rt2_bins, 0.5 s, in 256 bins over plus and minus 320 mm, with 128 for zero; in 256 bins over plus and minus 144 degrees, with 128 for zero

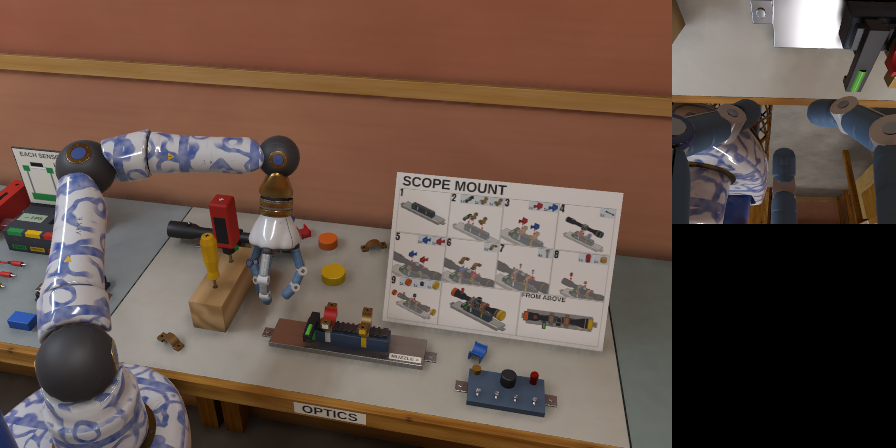R 364 -189 132, -37 2 -93, -46 -87 17, 38, tips 0 -27 146, 23 14 146, -23 13 146. Base. Camera -489 -524 915, 80 20 -57, 22 -98 -3

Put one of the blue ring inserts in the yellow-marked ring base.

0 131 102 136 124 123 134 187 128 128 128 128 128 128 128 128 128 128 128 128
